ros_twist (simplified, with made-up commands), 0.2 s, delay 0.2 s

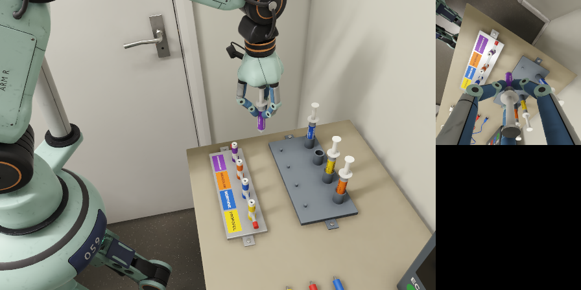R 421 282 172, 2 0 -100, 91 41 1, 10, tips 0 -12 146, 12 7 146, -11 6 146. Base. Camera 517 -303 650, -24 67 -70, 96 25 -9

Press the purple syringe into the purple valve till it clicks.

twist: {linear: {x: -0.078, y: -0.033, z: -0.007}, angular: {x: 0.00, y: 0.00, z: 0.00}}
gripper: {position: 0.008}
thumb: {thumb_x: 0.000, thumb_y: 0.000, thumb_z: 0.000}
index: {index_x: 0.005, index_y: 0.002, index_z: 0.005}
middle: {middle_x: 0.000, middle_y: 0.000, middle_z: 0.000}
cmd_vel: {linear: {x: 0.000, y: 0.000}, angular: {z: 0.00}}
